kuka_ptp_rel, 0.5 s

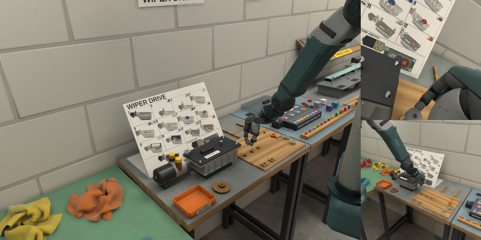R joints -62 40 111 -9 15, 308 518 945, -12 10 -99, 64 77 0, 11, tips 15 28 124, 16 65 125, 7 44 68. Torso joints 721. Base. Camera -611 208 1472, 75 52 -41, 56 -83 -4

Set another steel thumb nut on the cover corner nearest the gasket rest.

PTP_REL {A1 -4.80, A2 5.90, A3 -17.86, A4 12.02, A5 0.10}
GRIP(0.0)
SET_middle({middle_x 0.0, middle_y 0.0, middle_z -1.8})
